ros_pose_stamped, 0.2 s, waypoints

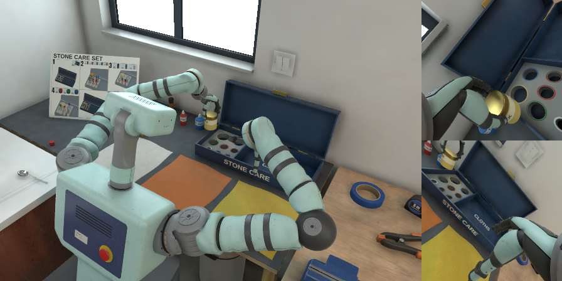R 460 -266 172, 0 0 -100, 100 0 0, 81, tips 13 -10 103, 18 89 104, 3 90 105. L 666 61 138, -1 0 -100, -97 25 1, 45, tips 13 -11 104, 19 -69 105, 3 -68 105. Base. Camera -350 -564 849, 70 43 -57, 54 -84 3
right_pose: {position: {x: 0.4600, y: -0.2663, z: 0.1721}, orientation: {x: -0.707, y: -0.707, z: 0.001, w: 0.001}}
right_gripper: {position: 0.0806}
right_thumb: {thumb_x: 0.0126, thumb_y: -0.0104, thumb_z: 0.1033}
right_index: {index_x: 0.0178, index_y: 0.0890, index_z: 0.1043}
right_middle: {middle_x: 0.0034, middle_y: 0.0896, middle_z: 0.1053}
left_pose: {position: {x: 0.6661, y: 0.0607, z: 0.1380}, orientation: {x: 0.613, y: -0.790, z: -0.005, w: 0.005}}
left_gripper: {position: 0.0450}
left_thumb: {thumb_x: 0.0126, thumb_y: -0.0108, thumb_z: 0.1044}
left_index: {index_x: 0.0186, index_y: -0.0688, index_z: 0.1053}
left_middle: {middle_x: 0.0031, middle_y: -0.0679, middle_z: 0.1053}
base: {forward: 0.0000, left: 0.0000, turn_left: 0.000}

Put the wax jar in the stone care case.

right_pose: {position: {x: 0.4599, y: -0.2664, z: 0.1721}, orientation: {x: -0.707, y: -0.707, z: 0.001, w: 0.001}}
left_pose: {position: {x: 0.6834, y: 0.0315, z: 0.1333}, orientation: {x: 0.563, y: -0.826, z: 0.000, w: 0.001}}
left_gripper: {position: 0.0301}
left_thumb: {thumb_x: 0.0144, thumb_y: -0.0318, thumb_z: 0.1004}
left_index: {index_x: 0.0178, index_y: -0.0544, index_z: 0.1032}
left_middle: {middle_x: 0.0034, middle_y: -0.0608, middle_z: 0.1036}
